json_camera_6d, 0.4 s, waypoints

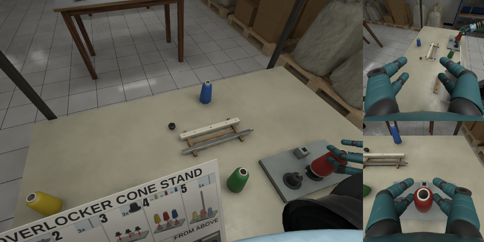R 447 86 501, -27 -22 94, 94 -27 21, 35, tips 19 -26 131, 19 26 131, -19 26 131, -19 -27 131. L -294 -49 251, 67 -12 73, 62 63 -47, 62, tips 19 39 131, 19 -39 131, -19 -39 131, -19 39 131. Base. Camera 602, 0 -63 -78
{"right": {"position": [0.447, 0.086, 0.501], "rotation": [-0.203, -0.938, -0.279, 0.941, -0.266, 0.209], "gripper": 0.035, "thumb": [0.019, -0.026, 0.131], "index": [0.019, 0.026, 0.131], "middle": [-0.019, 0.026, 0.131], "ring": [-0.019, -0.027, 0.131]}, "left": {"position": [-0.294, -0.049, 0.251], "rotation": [0.404, -0.768, -0.497, 0.619, 0.630, -0.469], "gripper": 0.062, "thumb": [0.019, 0.039, 0.131], "index": [0.019, -0.039, 0.131], "middle": [-0.019, -0.039, 0.131], "ring": [-0.019, 0.039, 0.131]}, "base": [0.000, 0.000, 0.000]}

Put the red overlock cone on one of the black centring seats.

{"right": {"position": [0.447, 0.103, 0.521], "rotation": [-0.196, -0.938, -0.285, 0.941, -0.261, 0.213], "gripper": 0.055, "thumb": [0.019, -0.036, 0.131], "index": [0.019, 0.036, 0.131], "middle": [-0.019, 0.024, 0.129], "ring": [-0.019, -0.026, 0.129]}, "left": {"position": [-0.295, -0.049, 0.251], "rotation": [0.404, -0.768, -0.497, 0.619, 0.630, -0.469], "gripper": 0.062, "thumb": [0.019, 0.039, 0.131], "index": [0.019, -0.040, 0.131], "middle": [-0.019, -0.040, 0.131], "ring": [-0.019, 0.040, 0.131]}, "base": [0.000, 0.000, 0.000]}
